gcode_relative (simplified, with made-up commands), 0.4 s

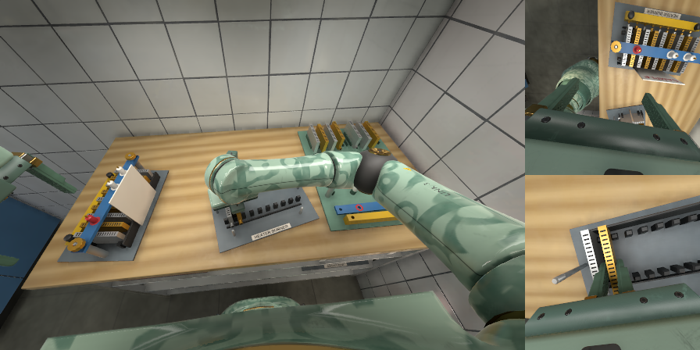R 409 49 59, 30 8 -95, 23 -97 -1, 15. L 301 343 248, 1 0 -100, 98 -18 1, 110. Base. Camera 152 -7 516, 61 -6 -79, -10 -100 0

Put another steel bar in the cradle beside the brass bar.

T1 G91 G1 X-0.6 Y-0.8 Z4.6 A0.0 B0.0 C0.0 S26.1
